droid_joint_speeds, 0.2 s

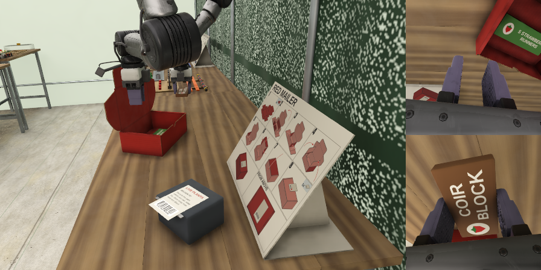R joints 1 61 -66 100 31 -46 125, 196 -378 917, 0 0 -100, -94 -34 0, 56. L joints -32 15 -38 125 -8 -91 59, 117 105 1017, 0 0 -100, 33 -94 0, 28. Torso joints 682. Base. Camera -436 884 1277, 36 -85 -39, -93 -38 -4

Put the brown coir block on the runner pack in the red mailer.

[-0.47, -0.02, 0.00, 0.62, -0.81, -0.34, 0.90, 0.44, 0.00, 0.00, 0.00, 0.01, 0.00, -0.01, 0.00, 0.70, -0.005, 0.000, 0.000, 0.00]
